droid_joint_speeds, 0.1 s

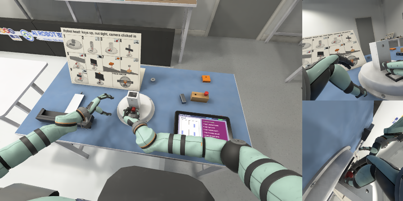R joints 47 7 -83 81 -26 -53 28, 438 161 50, 94 3 -34, -4 100 0, 13, tips 13 26 105, 18 53 106, 4 51 105. L joints 0 56 -26 102 -18 3 100, 443 278 56, 35 -61 -71, -91 -6 -40, 69, tips 13 2 104, 18 -80 105, 3 -80 105. Torso joints 258. Base. Camera 124 14 632, 55 10 -83, 16 -99 -2

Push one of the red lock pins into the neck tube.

[0.04, -0.02, 0.02, -0.10, -0.02, 0.09, 0.02, 1.00, -0.005, -0.041, 0.015, 0.001, 0.031, 0.011, -0.001, 0.010, 0.005, 0.03, 0.00, -0.02, -0.03, 0.00, 0.00, 0.01, 0.15, 0.000, 0.000, 0.000, 0.000, 0.000, 0.000, 0.000, 0.000, 0.000, 0.000, 0.000, 0.000, 0.00]
